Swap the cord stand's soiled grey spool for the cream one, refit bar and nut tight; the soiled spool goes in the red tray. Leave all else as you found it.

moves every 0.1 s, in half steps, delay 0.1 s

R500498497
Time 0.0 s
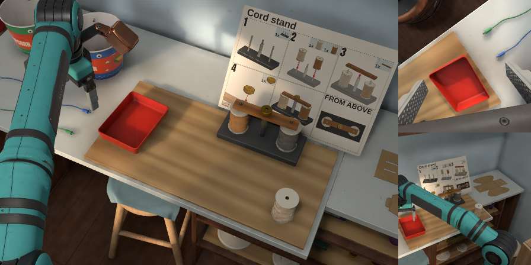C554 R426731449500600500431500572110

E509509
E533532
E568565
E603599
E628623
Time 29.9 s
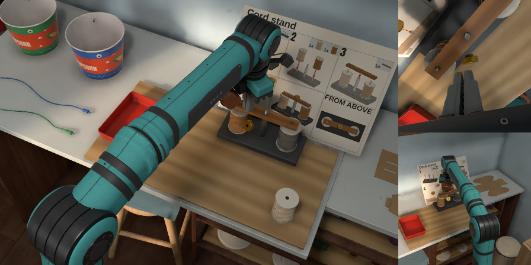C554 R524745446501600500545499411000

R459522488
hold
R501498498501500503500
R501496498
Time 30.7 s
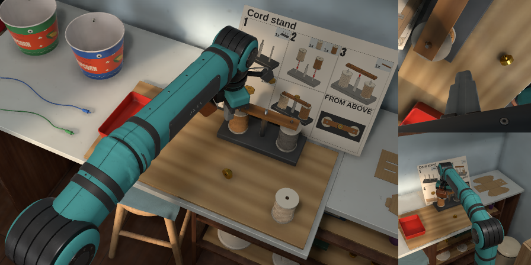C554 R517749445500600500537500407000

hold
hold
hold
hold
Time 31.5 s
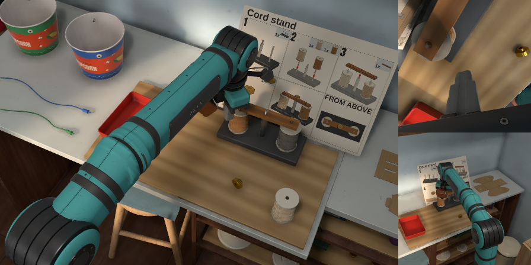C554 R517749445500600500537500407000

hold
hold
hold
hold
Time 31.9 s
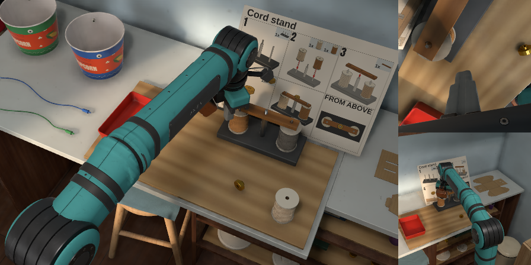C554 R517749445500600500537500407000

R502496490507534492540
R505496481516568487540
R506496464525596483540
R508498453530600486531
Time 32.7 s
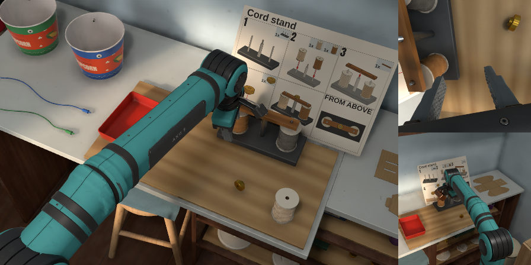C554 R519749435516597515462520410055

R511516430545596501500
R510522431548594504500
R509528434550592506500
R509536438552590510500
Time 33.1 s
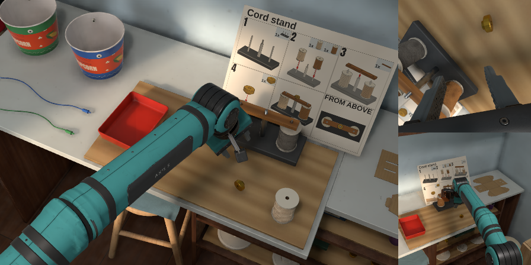C554 R522753421530591528417540461055

R509544448555588512500
R508550457558586515500
R506550470562582517500
R505546481564580518500
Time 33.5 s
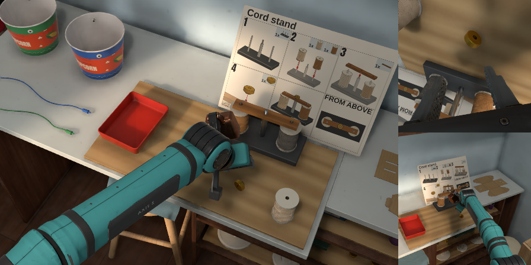C554 R524761413541583539409535522055

R504536492566578521500
R502524499564572522500
R500512500547548516500
R499502498525524507500
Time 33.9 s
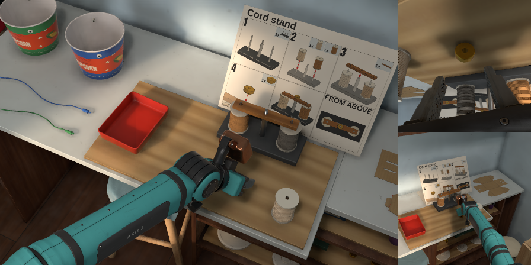C554 R525767411552571547428506569055

hold
hold
hold
hold
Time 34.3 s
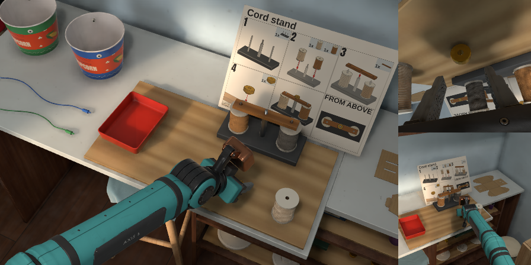C554 R525767411553569549432500574055

hold
hold
R500500500
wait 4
R496510499
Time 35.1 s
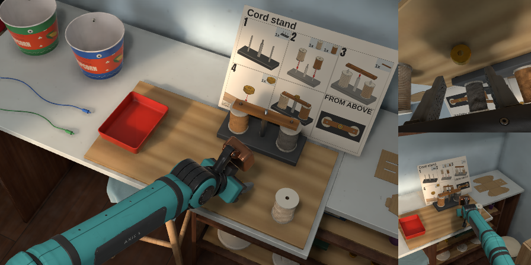C554 R525768411553569549432500573055

R496524499
R496540499
R499546499
R499540499
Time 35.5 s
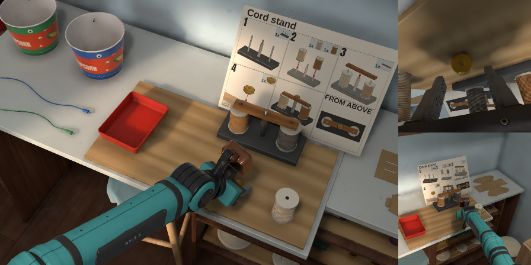C554 R524773411553569549432500574055

R499528499
hold
R499502499
hold
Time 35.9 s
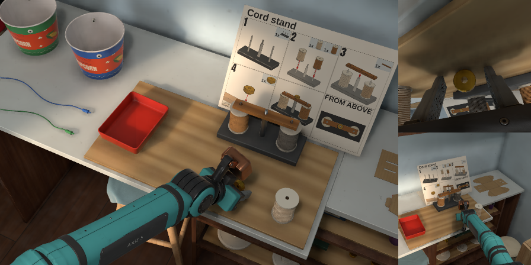C554 R524777411553569549432500573055

R499498499500500500460
R499498499500500500460
R499498499500500500460
hold
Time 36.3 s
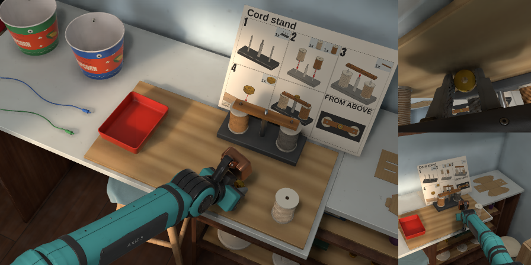C554 R524778411553569549432500573029

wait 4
R499484499
R499472499497500500500
R499468499487494496500
R498478496474488493500
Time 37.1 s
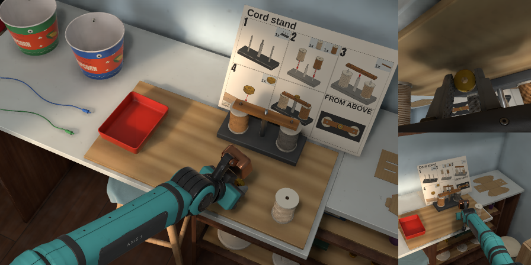C554 R524775411553570548432501573029

R498490496466482490500
R496492496462480490500
R494494497461478491500
R493492498461478492500
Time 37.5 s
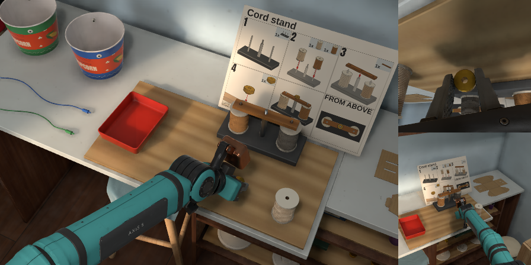C554 R524773411552576539425519564029

R493492501460478492500
R492492499461478494500
R488492501462478494500
R488492500462478495500
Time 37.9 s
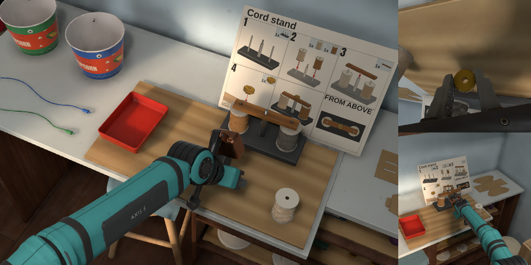C554 R523772411551582525418537544029

R488492502461478496500
R488492503461476496500
R486494503461476498500
R485492505462476500500
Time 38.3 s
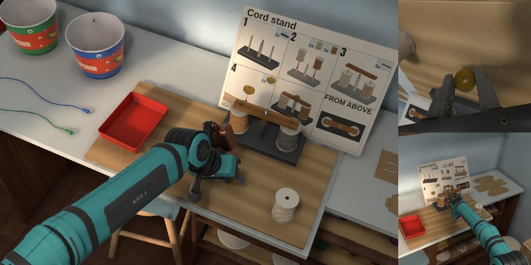C554 R521771412551585513415548522029

R484494504461476502500
R485494505462476503500
R486496504462476502500
R486498505462476503500
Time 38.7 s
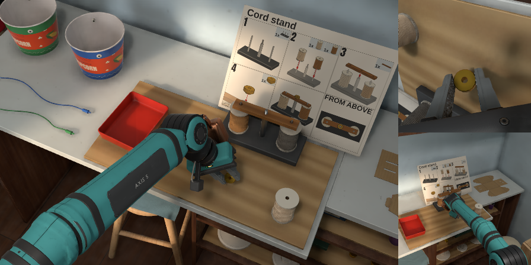C554 R518770412549587500413549497029

R488498504464476505500
R488496503463476506500
R488498500462476508500
R490498500461476507500
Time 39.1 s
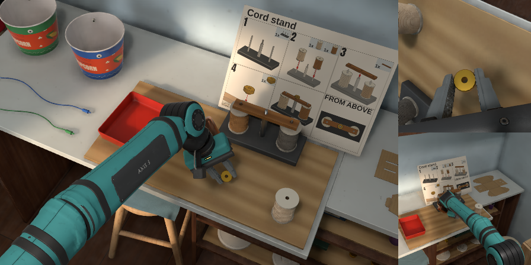C554 R516770413547587489413544476029

R490498499462476509500
R489500500462476509500
R492500499465476511500
R492500498465476511500
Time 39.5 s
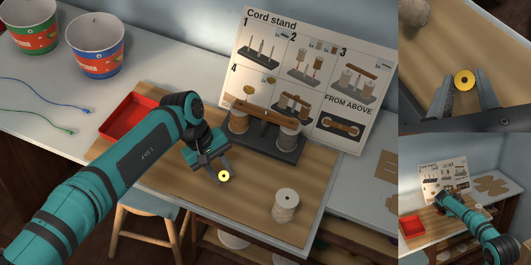C554 R515771413545586476417531455029

R495502497464478514500
R495502497463478514500
R496502495462478515500
R496504495466478515500
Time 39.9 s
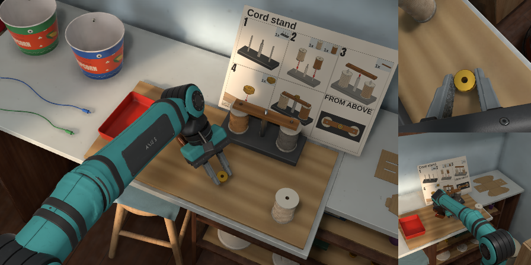C554 R514771413543582462423510436029

R497518495477486509500
R498534496
R500536497
R500522497
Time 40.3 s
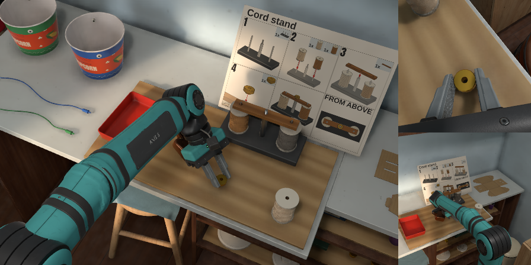C554 R513776413542579456427500431029

R499508499501500501500
R499502499
hold
hold
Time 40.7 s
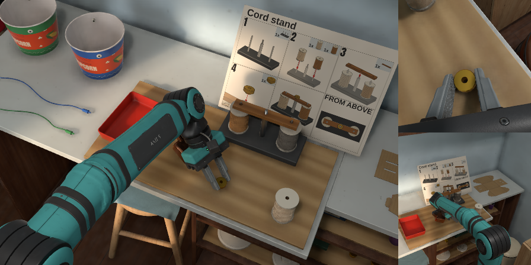C554 R513778413541580456427500431029

R500498497500500500510
R500498497500500500507
hold
hold
hold
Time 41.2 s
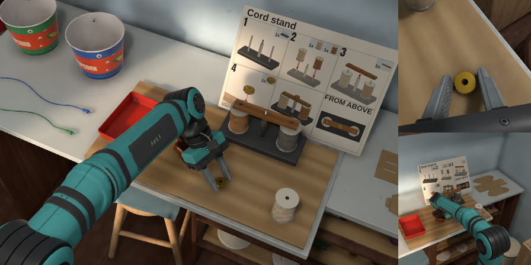C554 R513778413541580456427500431036

hold
R499470499
R501438501501498501516
R506406511507494510500
R516392524513488521500
R532394542517484528500
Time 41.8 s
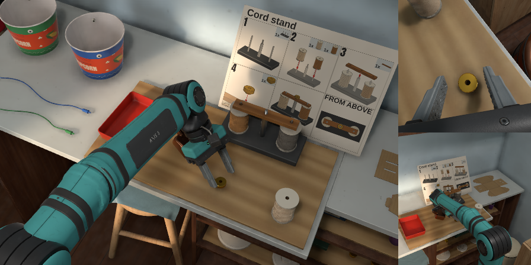C554 R514767414540582459429499430052

R546400558518484533500
R557414573519482532500
R565424582519482531500
R571436587520482527500
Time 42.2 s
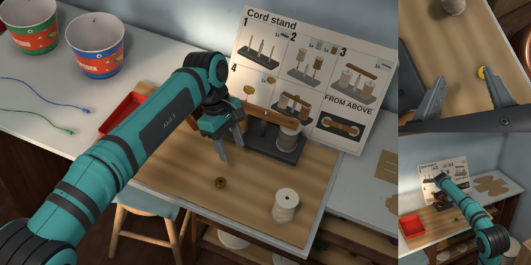C554 R522750424526592472437494423052

R574444592521482527500
R579460596522480526500
R575474594524480527500
R559496576526480526500
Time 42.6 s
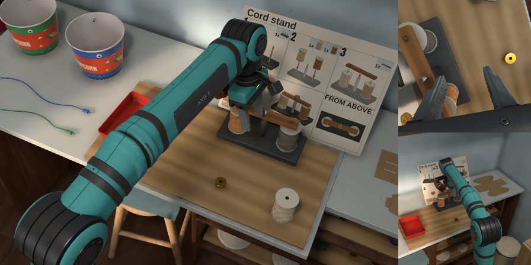C554 R535741441513598486447495415052

R539510554525482522500
R519512526518488515500
hold
hold
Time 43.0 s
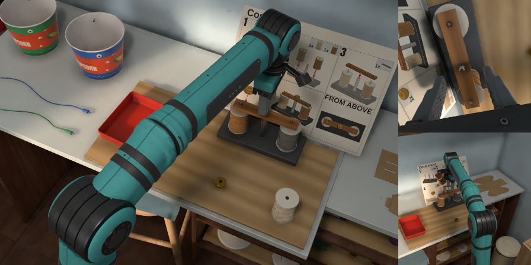C554 R542742450501600499456499410052

hold
R499514498
R499528498
R499546498
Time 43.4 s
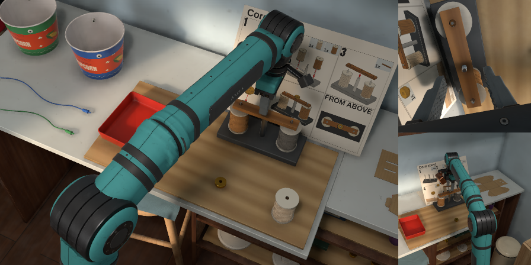C554 R542743450500600500456500410052

R499552498
R499544498
R499530498
R499514498
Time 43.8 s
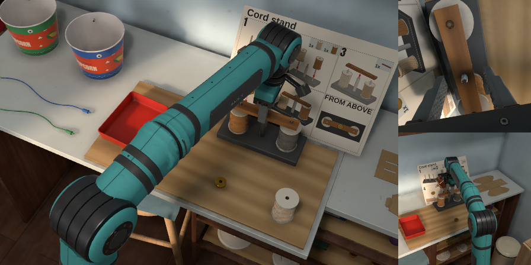C554 R542752450500600500456500410052

hold
hold
R499496498500500500460
R499496498500500500460
